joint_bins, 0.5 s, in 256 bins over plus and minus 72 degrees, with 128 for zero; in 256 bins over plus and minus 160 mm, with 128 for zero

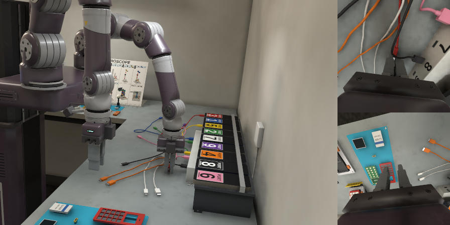R joints 30 15 42 119 0 4 -30, 275 -313 138, 0 0 -100, 1 100 0, 25. L joints -29 62 23 73 0 22 -54, 444 -26 15, 1 0 -100, 99 13 1, 8. Torso joints 756. Base. Camera 558 -1113 523, -12 96 -26, 99 14 8

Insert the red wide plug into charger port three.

128 128 128 128 128 128 128 67 117 136 122 117 128 137 132 0 128 128 128 128
